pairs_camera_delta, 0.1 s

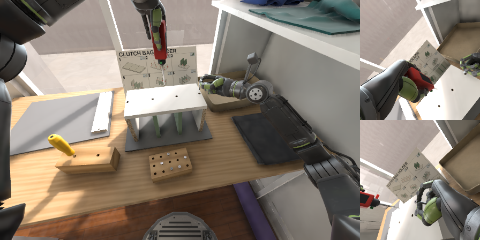R 76 -147 547, -98 5 17, 12 -51 85, 0, tips 18 36 106, 24 50 107, 7 46 63, -10 43 56, -22 42 51. L -66 -257 444, 3 68 73, -15 73 -67, 36, tips 19 -22 124, 21 -73 126, 4 -72 125, -13 -66 122, -27 -68 109. Base. Head 0 47. Camera 526, 0 -68 -74

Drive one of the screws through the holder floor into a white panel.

R: position x=+1 y=+1 z=+1 rotation rx=-3.6 ry=+0.7 rz=-0.7 thumb thumb_x=+2 thumb_y=+5 thumb_z=-2 index index_x=-3 index_y=-6 index_z=-5 middle middle_x=+0 middle_y=+0 middle_z=+0 ring ring_x=+0 ring_y=+0 ring_z=+0 little little_x=+0 little_y=+0 little_z=+0 | L: position x=+0 y=-1 z=-1 grip=-15 thumb thumb_x=+0 thumb_y=-33 thumb_z=-12 index index_x=+0 index_y=+19 index_z=-5 middle middle_x=+0 middle_y=+11 middle_z=-3 ring ring_x=+1 ring_y=+4 ring_z=-1 little little_x=+0 little_y=+0 little_z=+0 | base forward=+0 left=+0 turn_left=+0.0 | head pan=-0.1 tilt=-0.1
